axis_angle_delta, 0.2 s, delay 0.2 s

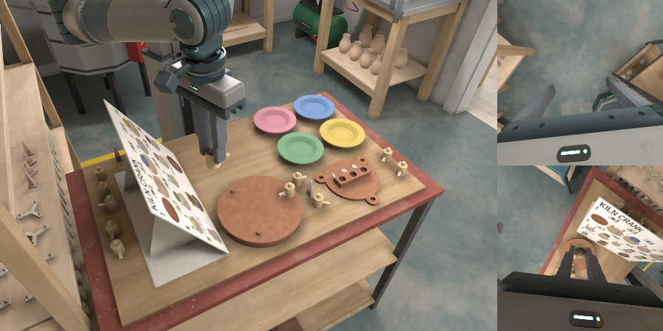R 663 -562 1175, 0 0 -100, -100 3 0, 26. L 512 732 987, 0 0 -100, 50 -86 0, 128. Base. Camera 1039 -910 1640, -45 55 -70, 77 63 -1

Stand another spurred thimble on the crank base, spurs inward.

right position: 2.6 6.4 -5.7; rotation: 0.02 0.00 1.00 24.6; gripper: 0.0
left position: 0.0 0.1 0.0
base: 0.0 0.0 0.0
